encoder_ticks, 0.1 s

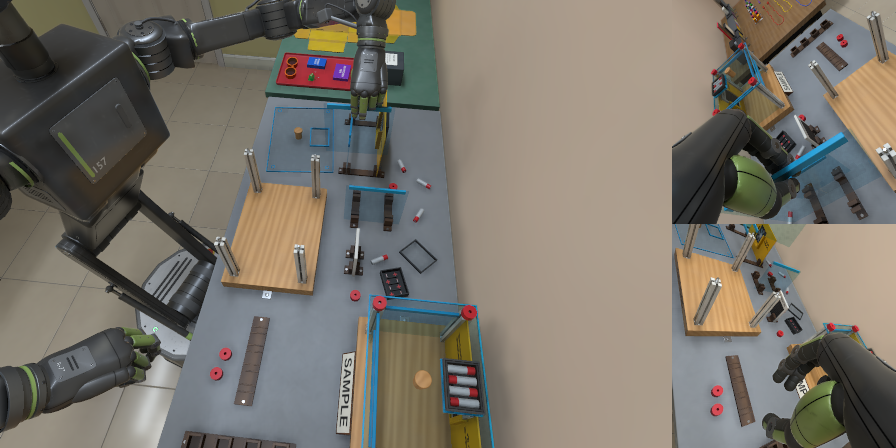R joints 61 85 -46 109 120 -73 -42, 390 -322 312, 3 8 -100, 42 90 9, 32, tips 16 23 124, 24 71 126, 6 70 125, -10 40 66, -21 39 60. L joints 84 58 -59 76 110 -92 -51, 508 325 340, 1 2 -100, -30 95 1, 0, tips 15 -36 123, 23 -49 125, 5 -49 124, -10 -42 56, -22 -42 51. Torso joints 451. Base. Camera 711 -321 892, -20 52 -83, 92 39 3
2748,3014,1520,3291,3416,1216,1574,32,16,23,124,24,71,126,6,70,125,-10,40,66,-21,39,60,3007,2707,1372,2915,3297,1005,1472,0,15,-36,123,23,-49,125,5,-49,124,-10,-42,56,-22,-42,51,451,0,0,2048

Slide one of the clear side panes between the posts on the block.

2746,3014,1519,3291,3415,1218,1572,32,16,23,124,24,71,126,6,71,125,-10,40,66,-21,39,60,3000,2775,1387,3062,3334,1024,1560,0,16,-54,117,20,-39,121,5,-41,120,-10,-42,56,-22,-42,51,453,0,0,2048
